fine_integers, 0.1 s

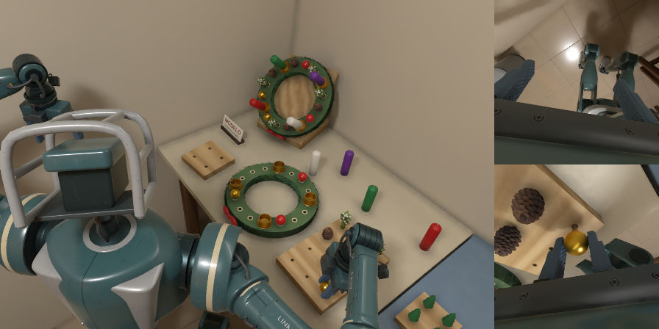R 140 -460 864, -6 24 -97, -98 -18 1, 30. L 302 286 1084, 0 0 -100, 0 -100 0, 110. Base. Camera -351 -334 1716, 72 12 -68, 19 -98 2
14047,-46017,86366,-22860,19060,2996,3038,30201,28600,108352,31416,-11,-6,11000,0,0,0

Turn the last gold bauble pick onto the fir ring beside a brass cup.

14919,-45353,89265,-22893,18900,2982,2647,30200,28609,108380,31414,-11,-5,11000,-5,0,0
